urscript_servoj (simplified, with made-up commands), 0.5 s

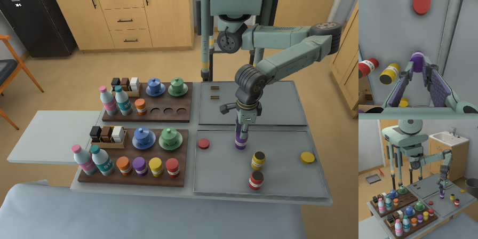R joints -67 104 80 115 73 93 32, 653 59 96, 0 1 -100, -99 -15 0, 20. Torso joints 603. Base. Camera 1206 -3 804, -63 -19 -76, -18 98 -10
servoj([-1.1725, 1.8203, 1.4033, 2.0011, 1.2759, 1.6200, 0.5628])
rq_move(212)
set_torso([0.603])
set_base([0.000, 0.000, 0.0000])

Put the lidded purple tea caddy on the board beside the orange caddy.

servoj([-1.1742, 1.8249, 1.3952, 1.9995, 1.2697, 1.6238, 0.5638])
rq_move(134)
set_base([0.000, 0.000, -0.0001])
